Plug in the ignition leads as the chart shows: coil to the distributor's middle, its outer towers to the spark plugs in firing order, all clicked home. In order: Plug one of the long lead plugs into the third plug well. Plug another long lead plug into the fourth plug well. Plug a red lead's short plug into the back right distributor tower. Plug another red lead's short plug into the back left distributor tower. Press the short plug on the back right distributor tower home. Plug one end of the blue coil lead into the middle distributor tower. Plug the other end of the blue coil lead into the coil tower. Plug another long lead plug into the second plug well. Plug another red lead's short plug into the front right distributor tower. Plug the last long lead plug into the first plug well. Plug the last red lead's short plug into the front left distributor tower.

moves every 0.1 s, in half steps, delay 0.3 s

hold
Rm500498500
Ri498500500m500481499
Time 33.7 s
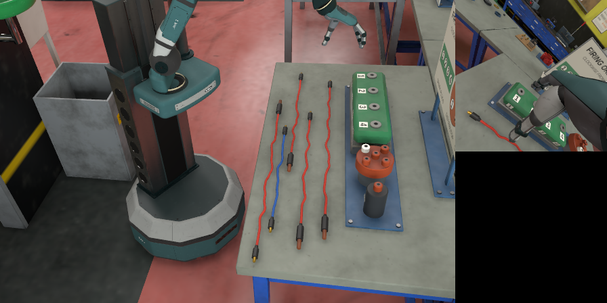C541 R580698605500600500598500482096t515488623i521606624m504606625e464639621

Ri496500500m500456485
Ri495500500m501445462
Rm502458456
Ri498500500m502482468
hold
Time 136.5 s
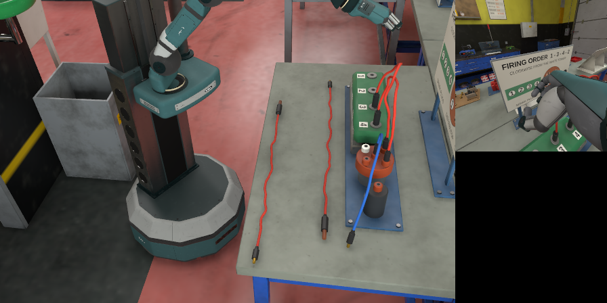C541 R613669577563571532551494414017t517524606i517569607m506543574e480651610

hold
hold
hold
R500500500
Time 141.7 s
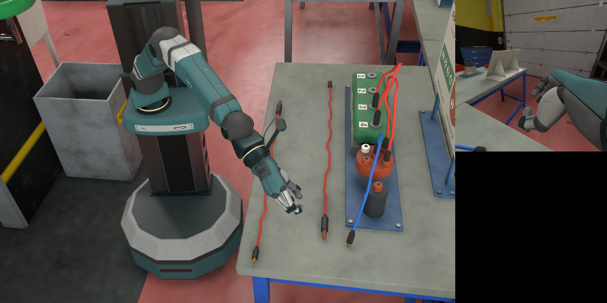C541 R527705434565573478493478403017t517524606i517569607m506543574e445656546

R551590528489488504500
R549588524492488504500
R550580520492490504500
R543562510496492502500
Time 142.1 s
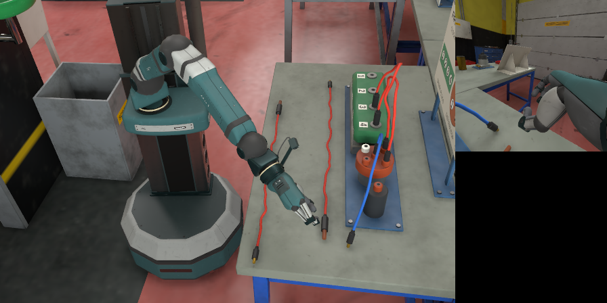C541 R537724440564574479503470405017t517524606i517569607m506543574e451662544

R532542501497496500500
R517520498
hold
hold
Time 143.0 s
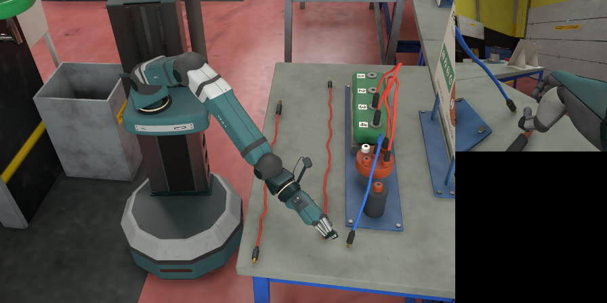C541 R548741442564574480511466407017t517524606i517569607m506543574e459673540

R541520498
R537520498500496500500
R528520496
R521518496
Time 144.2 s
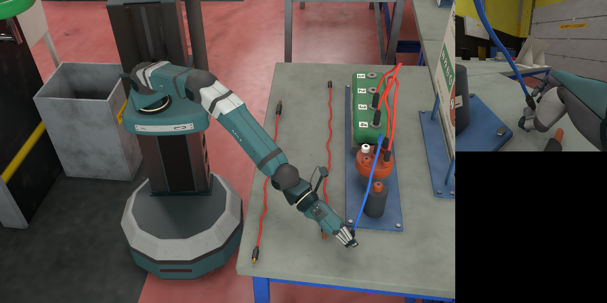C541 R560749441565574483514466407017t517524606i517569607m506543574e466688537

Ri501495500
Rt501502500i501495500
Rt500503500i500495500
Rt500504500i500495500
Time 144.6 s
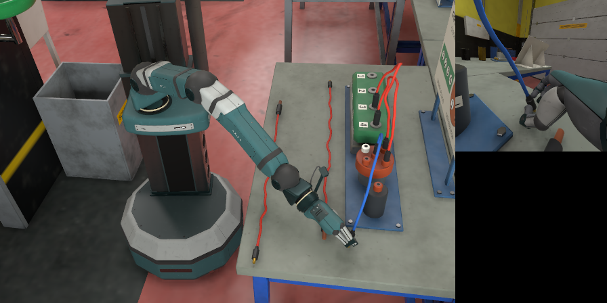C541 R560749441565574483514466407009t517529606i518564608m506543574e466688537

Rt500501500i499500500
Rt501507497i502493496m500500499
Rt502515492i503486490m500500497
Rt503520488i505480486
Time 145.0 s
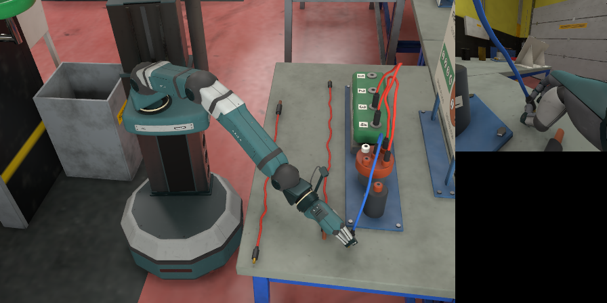C541 R560749441565574483514466407005t517531607i518559608m506543574e466688537

Rm500500497
Rt502521488i503478486m500500497
Ri505479486m500500497
Rt501521487m500500497
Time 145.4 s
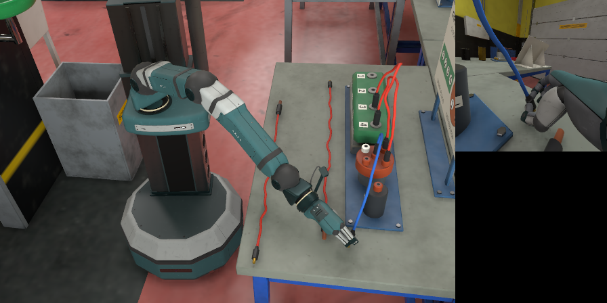C541 R560749441565574483514466407003t518533606i519559608m506543572e466688537

Rm500500497
R499496502
R493478502m500500497
R487456508501502498500
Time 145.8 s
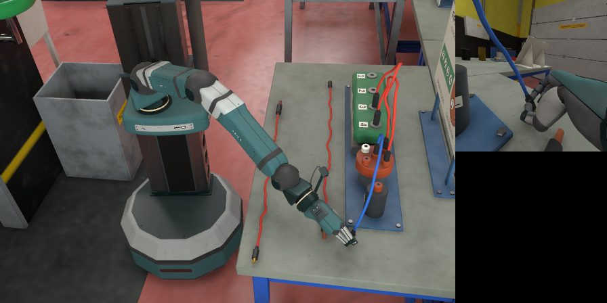C541 R560749441565574483514466407003t519533607i518558608m506543568e466688537

R490438520508504493500
R501430536512504487500t501521486i505479484m500501498
R516430552519504482500
R526432562522506477500
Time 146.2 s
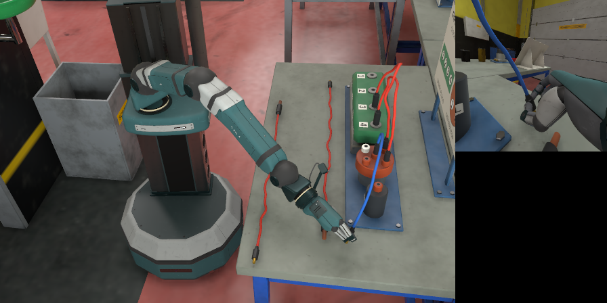C541 R559744442566573483514466407003t519533607i518558608m506544565e465683538

R532434567526506475500
R534436568526506475500
R535438566525504476500
R540446560524504478500
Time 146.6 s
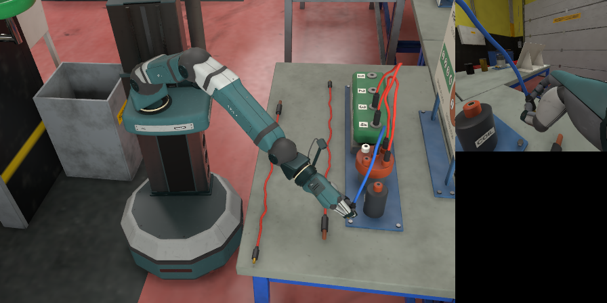C541 R562730452574566488506476403003t519533607i518558608m506545563e463671545

R552466541520502483500
R561488518514500488500
R556506499506498495500
R542512491
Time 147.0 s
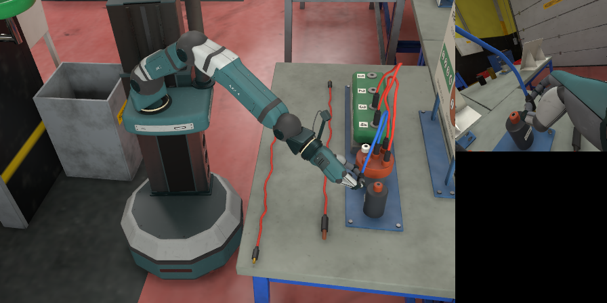C541 R569716465585553497500494400003t519533607i518558608m506545563e462663552

R523508492
R508504496
hold
hold
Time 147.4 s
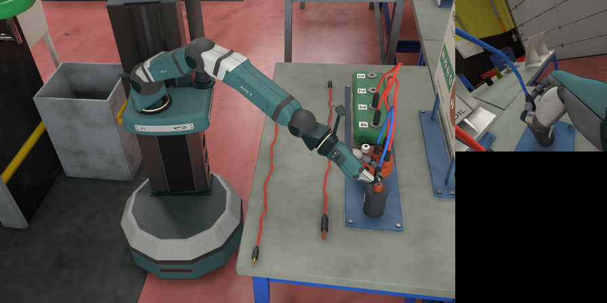C541 R581716467587549501500500400003t519533607i518558608m506545563e468670551

hold
R498504499496500499500
R497506500492498497500
R497510500490498497500
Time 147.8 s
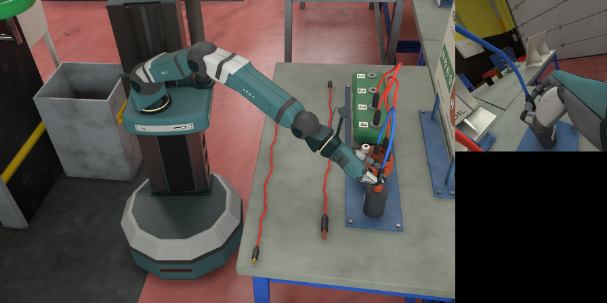C541 R582716467587549501501500400003t519533607i518558608m506545563e469672551

R497508500490498497500
R498512499492498497500
R500512500
R500512500t500521487
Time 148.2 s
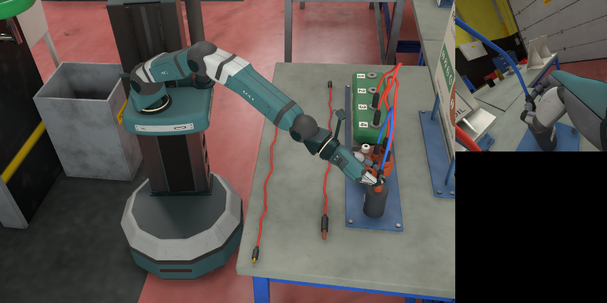C541 R581718467588547499502494400003t519533607i518558608m506545563e469672551

R499510502500500500500
hold
R498506499
hold
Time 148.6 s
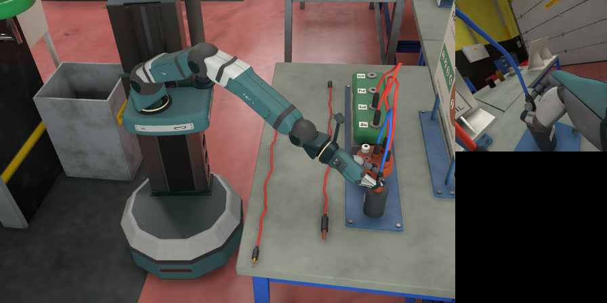C541 R581720467589546498502492400003t519533607i518558608m506545563e469673550

hold
R500514500
R502522501
R502530501
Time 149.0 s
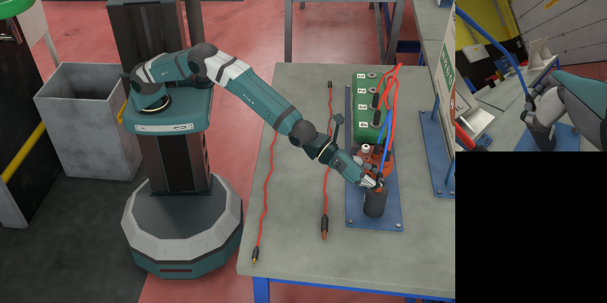C541 R581720467589546498502492400003t519533607i518558608m506545563e469673550

R499532502
R499532502
hold
hold
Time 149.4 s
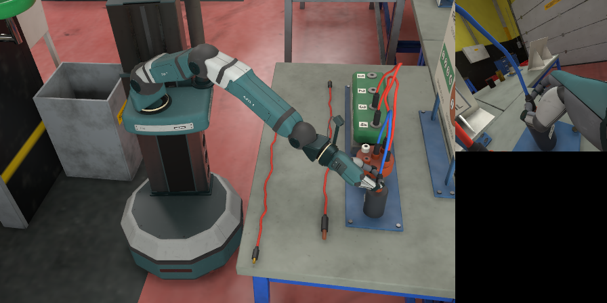C541 R581722467589545498502491400003t520533607i519558608m506545563e470674550

R500514500t500521486i504479485
R500506500
R500500500
R500494500
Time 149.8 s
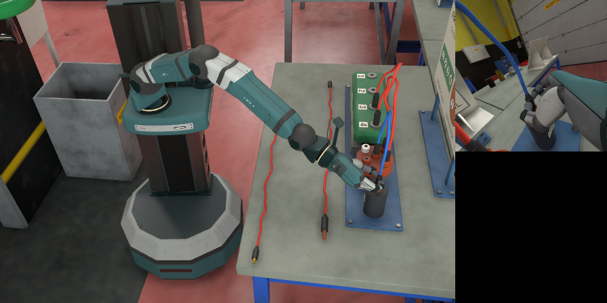C541 R581723467589546498502491400003t520533607i519558608m506545563e470674550

hold
hold
Rt500511494i502488494
Rt501500500i500499500
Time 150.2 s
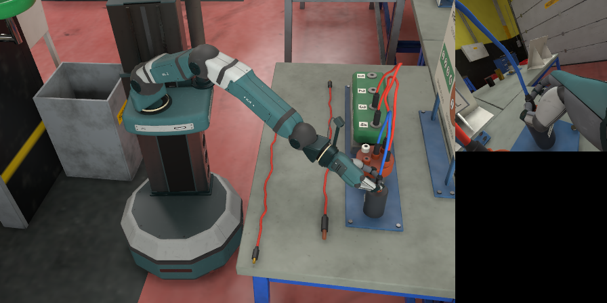C541 R581723467588547498502492400003t520533607i519558608m506545563e470674550

Rt500498500i499502500
Rt500495500i499504499
Rt499492501i499509499m500499503
Rt498492501i498509499m500500506
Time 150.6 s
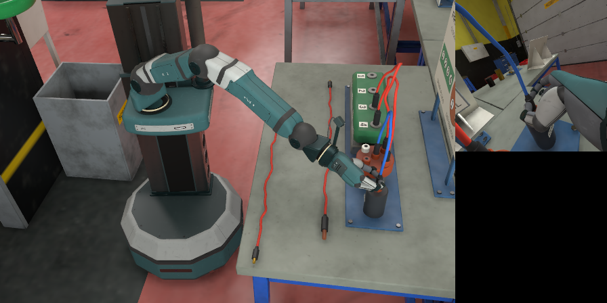C541 R581722467589546498502492400005t520532607i519559609m506545563e469674550

Rt498498499i498505499m500500506
Rm500500506
R487496500i500499500m500500505
R466490502500502500500m500500504
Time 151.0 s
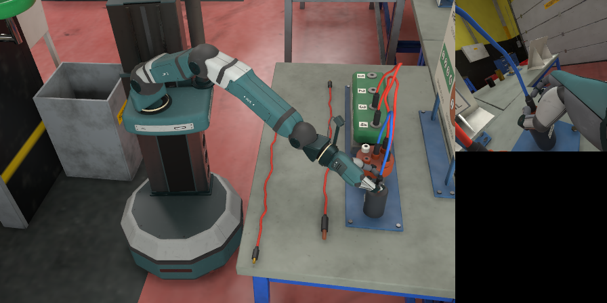C541 R581722467589546498502492400016t518524608i518568608m506544567e469673550

R450482503500504500500m500500503
R450482503500504500500
R466488502
R484494501
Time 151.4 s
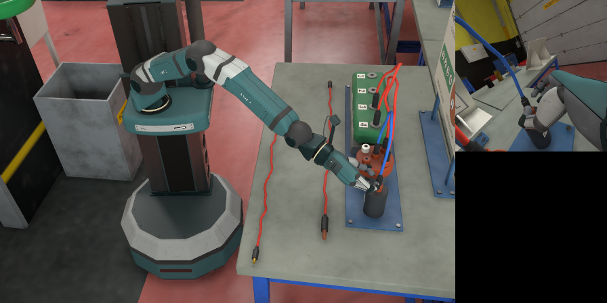C541 R577721467589546497501492400014t518526606i517567608m506544573e468671550

hold
hold
R502494521498496506500
R504486545496490515500
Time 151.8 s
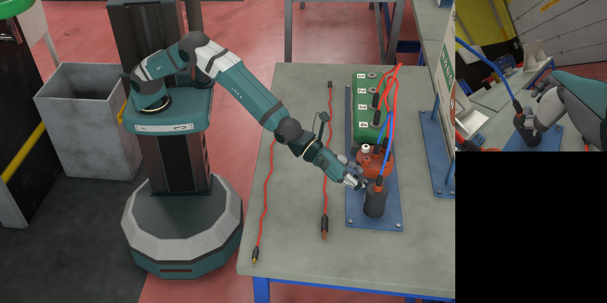C541 R571719467589546495499492400014t518526606i517567608m506544574e463664552

R506478572493484522500
R507478588491480526500
R501484598488478529500
R492488604490476530500
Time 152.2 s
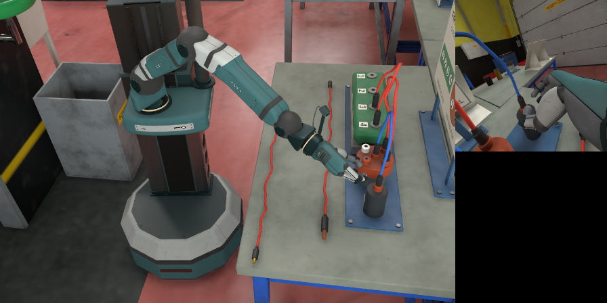C541 R571717473585552498504490401014t518526606i517567608m506544574e463662554

R484494605490476530500
R477500608488474529500i500501500
R471506608490474527500
R465510606490474527500t499499500
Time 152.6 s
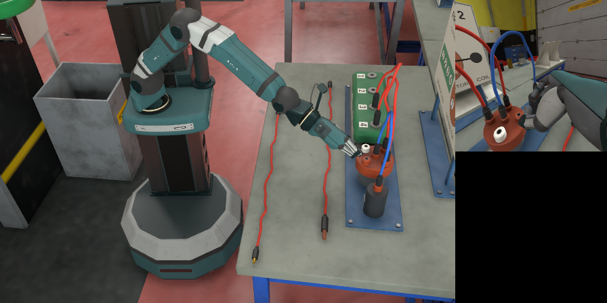C541 R570715494573568506523485404014t518526606i517567608m506544574e458652564

R462516607490472527500
R459518604489472524500
R458520603489472524500
R455520604490472523500t500499500i500501500
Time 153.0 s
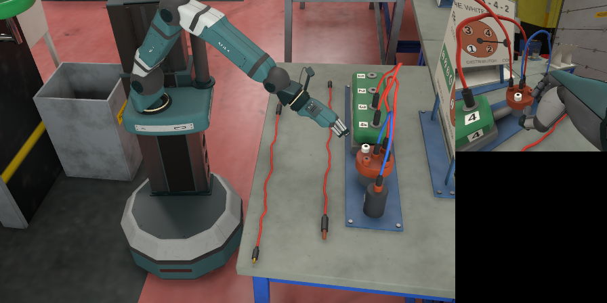C541 R562717515556582512543483411015t517526606i517568608m506544574e451643574

R453522602490472523500
R452524601490470523500t500499500
R450526600489468522500
R450526600490468520500t500499501i500501500
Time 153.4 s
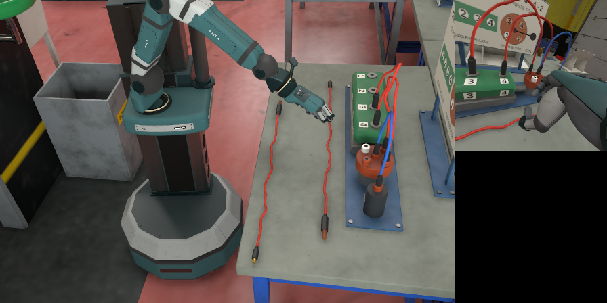C541 R552721536540591514562485423016t517525606i517569608m506544574e443637582

R451526598490468520500t500499500
R452524597491466518500t500499500
R454524595491466518500t500499500
R455524594490466517500t500499500i500501500
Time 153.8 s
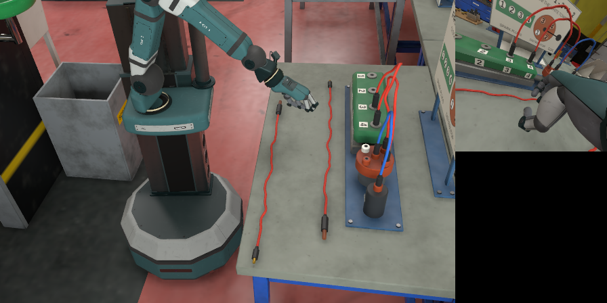C541 R539728558521597513581490443018t517524606i517570608m506544574e433633591

R458528589491466516500
R463534580492470514500
R477540558496478509500
R490542533
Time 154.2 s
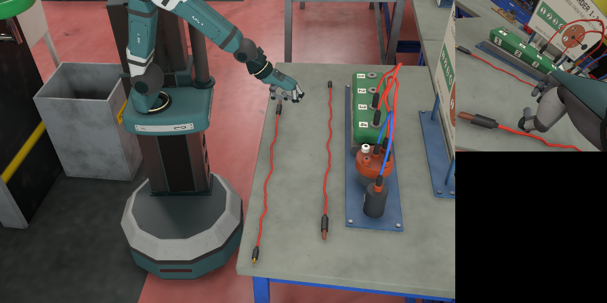C541 R530732574508599509592496462019t517523606i517571608m506544574e427631594

R498528516500496503500
hold
hold
hold
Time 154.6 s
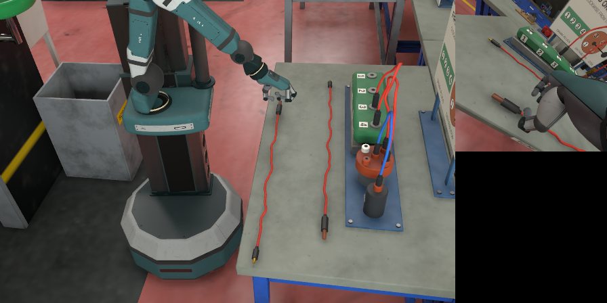C541 R525740584502600506597500475019t517523606i517571608m506544574e428631595

R502514507500498500500
R504530515500496500500
R504540521498494499500
R504542521498494499500
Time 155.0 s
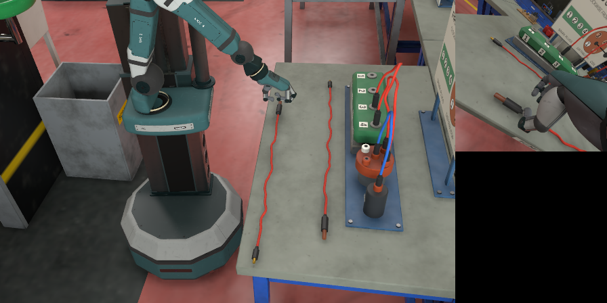C541 R525741584501600506597500475019t517523606i517571608m506544574e429632595

R502538517498496499500
R502532511500498500500
R500526507
R500522503
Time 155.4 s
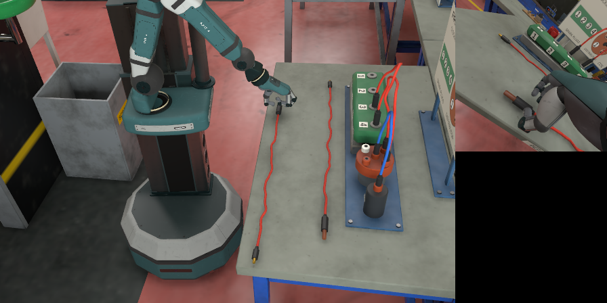C541 R526749588501600506598500479019t517523606i517571608m506544574e435633595

hold
R500504500
hold
Rt500505500i500495500
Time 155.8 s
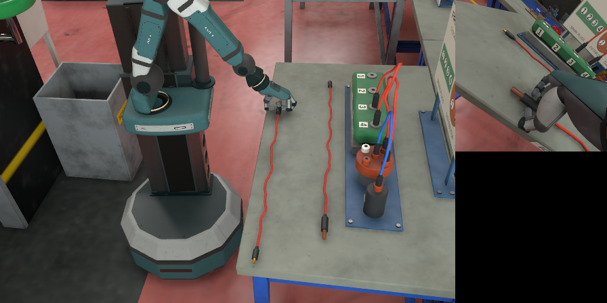C541 R526754589501600506598500480019t517523606i517571608m506544574e440634595

hold
Ri500495500
Ri501495500
Ri501495500
Rt500497500i501495500
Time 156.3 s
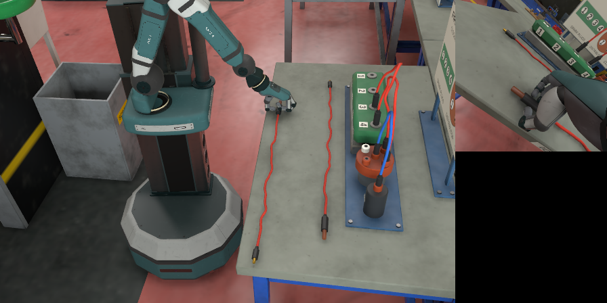C541 R526754589501600506598500480014t517526606i517568608m506544574e440635595

Ri500495500
Rt500497500i500495500
Ri500495500
Ri501495500
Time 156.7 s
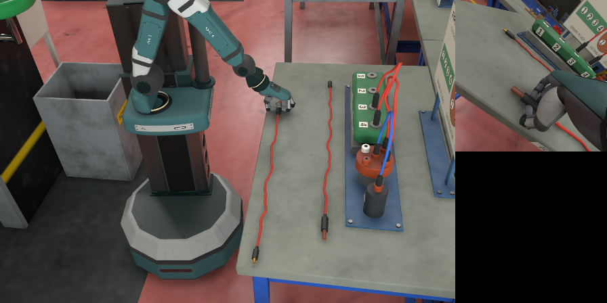C541 R526754589501600506598500480010t517528606i518562608m506544574e440635595

Ri501495500
Rt501504499i501496498
Rt501513496i502490493m500500497
Rt502521491i504484487
